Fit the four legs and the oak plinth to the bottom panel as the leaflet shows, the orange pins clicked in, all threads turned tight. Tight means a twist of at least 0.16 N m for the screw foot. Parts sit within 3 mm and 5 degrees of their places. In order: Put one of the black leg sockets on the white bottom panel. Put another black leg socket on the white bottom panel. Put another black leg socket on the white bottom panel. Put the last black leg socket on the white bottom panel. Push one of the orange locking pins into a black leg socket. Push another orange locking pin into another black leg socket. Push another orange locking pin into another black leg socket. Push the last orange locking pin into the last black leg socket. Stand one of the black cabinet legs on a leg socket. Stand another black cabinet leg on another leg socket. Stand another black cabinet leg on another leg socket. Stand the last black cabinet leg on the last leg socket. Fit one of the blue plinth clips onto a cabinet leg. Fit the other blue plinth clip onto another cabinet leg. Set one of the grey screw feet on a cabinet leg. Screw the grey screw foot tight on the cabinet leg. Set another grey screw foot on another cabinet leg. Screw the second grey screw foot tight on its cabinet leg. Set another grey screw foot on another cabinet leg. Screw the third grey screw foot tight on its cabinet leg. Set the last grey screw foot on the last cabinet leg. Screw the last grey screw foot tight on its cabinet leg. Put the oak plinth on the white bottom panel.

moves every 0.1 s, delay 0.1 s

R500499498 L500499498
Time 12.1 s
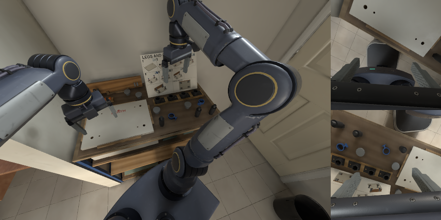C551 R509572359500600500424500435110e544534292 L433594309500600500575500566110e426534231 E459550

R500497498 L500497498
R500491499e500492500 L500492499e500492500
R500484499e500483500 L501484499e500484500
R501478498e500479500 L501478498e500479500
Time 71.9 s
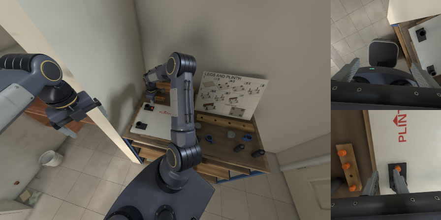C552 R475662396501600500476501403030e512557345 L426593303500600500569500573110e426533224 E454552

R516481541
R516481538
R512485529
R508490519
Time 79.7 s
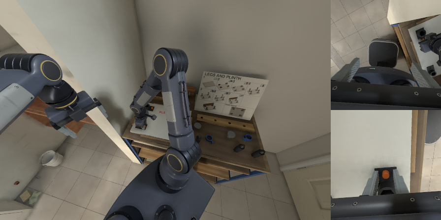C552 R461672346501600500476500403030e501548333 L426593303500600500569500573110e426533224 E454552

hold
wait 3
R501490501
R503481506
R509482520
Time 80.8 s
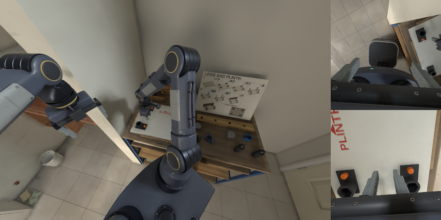C552 R468664363501600499476500403030e510546333 L426593303500600500569500573110e426533224 E454552

R522490549
R522490549501500500500
R522489549
R523489550
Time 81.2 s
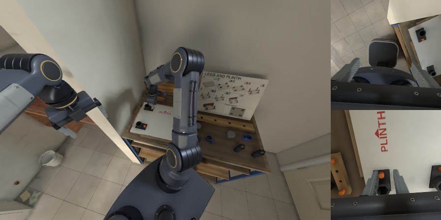C552 R478659385501600500476500403030e516550338 L426593303500600500569500573110e426533224 E454552

R522490548
R521490547
R520490545501500501500
R516492534
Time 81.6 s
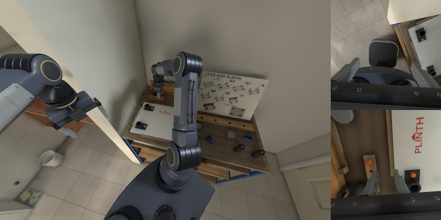C552 R487655407500600500476500403030e518557345 L426593303500600500569500573110e426533224 E454552

R511494523
R505496511
R502498502
hold
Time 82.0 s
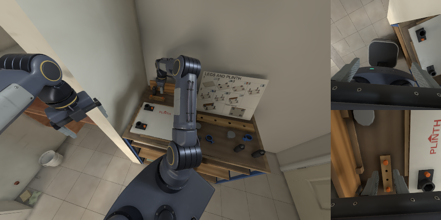C552 R491653416500600500476500403030e518562349 L426593303500600500569500573110e426533224 E454552

hold
R500508499
R500517499
R500526498
R500529498
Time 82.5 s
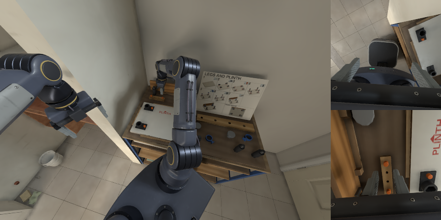C552 R491657416500600500476500403030e518564350 L426593303500600500569500573110e426533224 E454552

R500526498
R500520499
R500516499
R500513499
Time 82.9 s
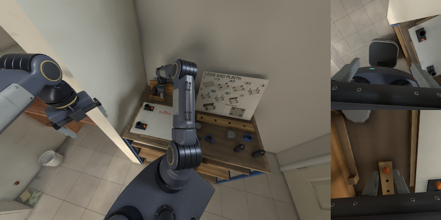C552 R491669416500600500476500403030e517569354 L426593303500600500569500573110e426533224 E454552

R500507498
hold
hold
R500498499500500499470
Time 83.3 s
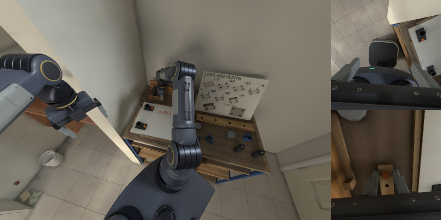C552 R491673416500600500476500403030e516571355 L426593303500600500569500573110e426533224 E454552

hold
R500499499500500500500
hold
hold
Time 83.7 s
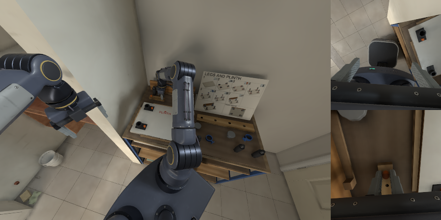C552 R491673416500600500476500403013e516571355 L426593303500600500569500573110e426533224 E454552

hold
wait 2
R500488499
R500478497
R503476488
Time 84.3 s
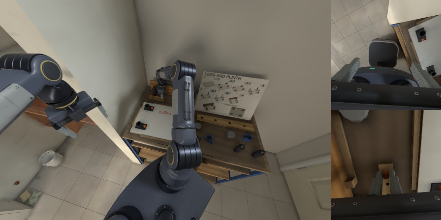C552 R491670416500600500476500403013e516570354 L426593303500600500569500573110e426533224 E454552

R506480477
R510489463
R513497451
R514500445
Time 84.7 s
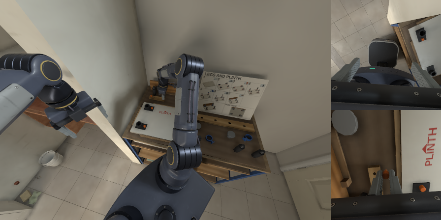C552 R495664404500600500476500403013e520560347 L426593303500600500569500573110e426533224 E454552

R515500443
R515500442
R515500442
R515500442
